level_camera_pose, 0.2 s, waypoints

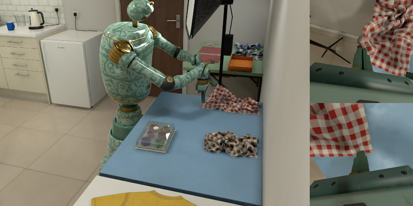R 295 817 1753, 6 100 -2, -31 0 -95, 0. L 384 773 1924, 57 80 -17, -28 0 -96, 2. Base. Camera 1638, -1 43 90, 100 2 0
R574704688506600498469500405000 L596693731557580483472500404002 B500500500

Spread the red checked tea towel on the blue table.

R574704688506600498469500405014 L596693731557580483472500404000
